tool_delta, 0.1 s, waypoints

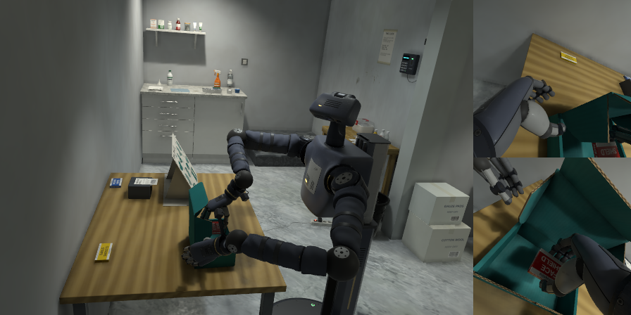R -29 747 1259, 0 100 0, -98 0 -22, 50, tips 15 12 124, 21 77 125, 4 77 125, -12 77 122, -27 73 109. L -83 731 1087, -18 50 85, 88 -30 36, 60, tips 15 -10 125, 21 -84 126, 4 -85 125, -13 -85 122, -28 -87 109. Base. Camera 861, 3 34 94, 100 -8 0

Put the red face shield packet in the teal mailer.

R499507546500500500486t499512498i500493499m500497499r500498500l500501500 L500499500500500500499t500500500i500499499m500500500r500499500l500500500 B500500500
